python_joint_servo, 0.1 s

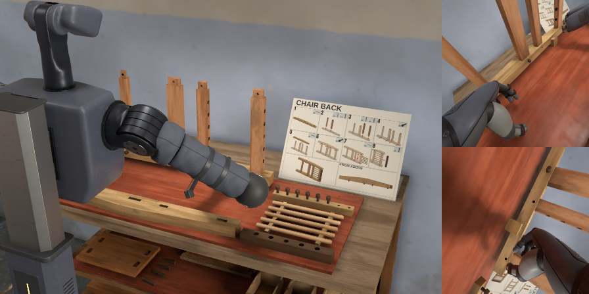R joints 35 47 -69 111 -14 -69 5, 554 -267 81, 55 -72 -43, 72 67 -19, 14, tips 15 26 125, 15 68 125, 7 43 74, -10 40 66, -21 39 59. L joints 76 63 -105 112 62 -29 41, 485 193 91, -11 -23 -97, -91 42 0, 55, tips 15 -12 125, 23 -81 126, 6 -82 126, -10 -41 66, -21 -39 60. Torso joints 685. Base. Camera -985 -917 1000, 82 38 -43, 41 -91 -1
right.servo_j([0.603, 0.827, -1.199, 1.939, -0.250, -1.210, 0.085])
right.gripper.move(0.014)
right.move_thumb(0.015, 0.026, 0.125)
right.move_index(0.015, 0.068, 0.125)
right.move_middle(0.007, 0.043, 0.074)
right.move_ring(-0.010, 0.040, 0.066)
right.move_little(-0.021, 0.039, 0.059)
left.servo_j([1.334, 1.099, -1.838, 1.947, 1.074, -0.500, 0.718])
left.gripper.move(0.055)
left.move_thumb(0.015, -0.012, 0.125)
left.move_index(0.023, -0.081, 0.126)
left.move_middle(0.006, -0.082, 0.126)
left.move_ring(-0.010, -0.041, 0.066)
left.move_little(-0.021, -0.039, 0.060)
torso.move(0.685)
base.move(0.000, 0.000, 0.000)

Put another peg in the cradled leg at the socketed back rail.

right.servo_j([0.590, 0.879, -1.135, 1.933, -0.193, -1.231, 0.180])
right.move_thumb(0.015, 0.027, 0.125)
right.move_middle(0.007, 0.044, 0.074)
right.move_little(-0.022, 0.039, 0.059)
left.servo_j([1.333, 1.098, -1.839, 1.946, 1.072, -0.499, 0.719])
left.gripper.move(0.054)
left.move_middle(0.006, -0.081, 0.126)
